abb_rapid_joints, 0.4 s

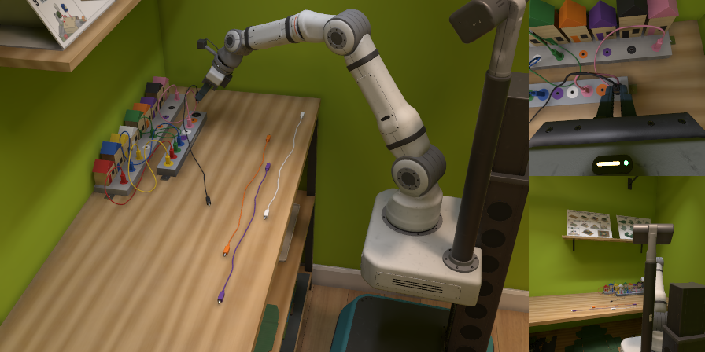R joints 21 31 83 25 36 -42, 741 -205 97, 57 5 -82, 8 -100 -1, 10. Torso joints 356. Base. Camera 44 1519 1080, 23 -79 -57, -96 -27 -1
MoveAbsJ [21.4,31.4,82.8,25.5,36.2,-42.5], vmax, fine, tool0;
g_MoveTo 9.9;
Set_torso [355.9];
Set_base [0.0,0.0,0.0];

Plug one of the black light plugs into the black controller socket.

MoveAbsJ [20.8,33.9,83.6,27.3,33.0,-44.3], vmax, fine, tool0;
g_MoveTo 0.0;
